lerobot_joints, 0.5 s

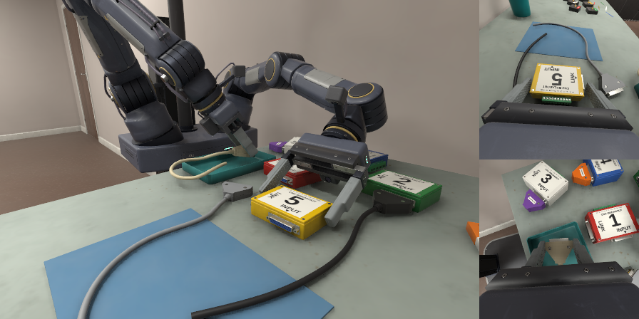R joints 10 31 18 109 9 32 98, 469 -72 840, 14 56 -81, 98 -21 2, 54. L joints -16 87 -13 20 54 64 92, 704 -151 821, 10 -84 -53, -99 -12 0, 110. Torso joints 408. Camera 964 -428 1007, -79 54 -31, 57 82 -2
{"right_j1.pos": 10.2, "right_j2.pos": 31.1, "right_j3.pos": 18.1, "right_j4.pos": 108.6, "right_j5.pos": 8.7, "right_j6.pos": 32.2, "right_j7.pos": 98.0, "right_grip.pos": 49, "left_j1.pos": -15.6, "left_j2.pos": 87.5, "left_j3.pos": -13.2, "left_j4.pos": 19.5, "left_j5.pos": 53.8, "left_j6.pos": 64.4, "left_j7.pos": 91.8, "left_grip.pos": 100, "t1.pos": 407.9}

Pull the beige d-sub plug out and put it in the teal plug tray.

{"right_j1.pos": 11.0, "right_j2.pos": 33.6, "right_j3.pos": 17.9, "right_j4.pos": 109.2, "right_j5.pos": 8.7, "right_j6.pos": 29.5, "right_j7.pos": 96.4, "right_grip.pos": 62, "left_j1.pos": -15.6, "left_j2.pos": 87.4, "left_j3.pos": -13.2, "left_j4.pos": 19.6, "left_j5.pos": 53.9, "left_j6.pos": 64.3, "left_j7.pos": 91.7, "left_grip.pos": 100, "t1.pos": 407.9}
